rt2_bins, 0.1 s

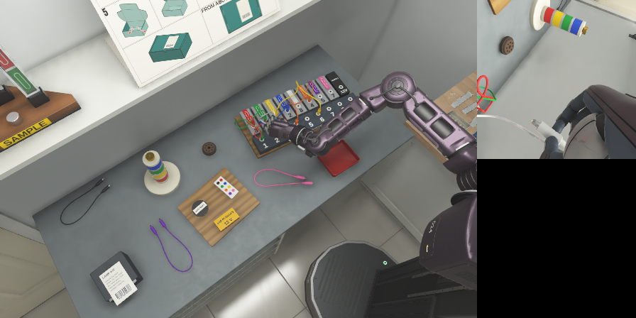R 650 -226 242, 55 -75 -38, 81 59 0, 1, tips 16 28 91, 16 45 92, 6 38 52, -9 36 47, -19 36 43. Base. Camera 480 380 1261, 19 -38 -91, -91 -42 -2

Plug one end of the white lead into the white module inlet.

0 127 115 129 128 128 128 255 128 128 128 128 128 128 128 128 128 128 128 128 128 128 128 128 128 128
